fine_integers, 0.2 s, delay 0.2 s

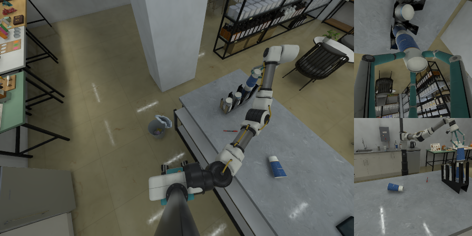R 653 -743 1375, 43 -21 -88, 90 22 38, 49, tips 0 -29 199, 27 16 199, -28 16 199. Base. Head -9 63. Camera 38 -23 2038, 45 -6 -89, -15 -99 -1
65337,-74304,137522,17041,20365,1559,4901,0,-2859,19873,2715,1622,19928,-2810,1633,19920,0,0,0,-1515,11005

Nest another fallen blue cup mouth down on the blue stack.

65513,-74835,135372,17195,20432,1242,3423,0,-2282,19768,1237,1177,19626,-1361,1183,19621,3,-6,-1,-1517,10984
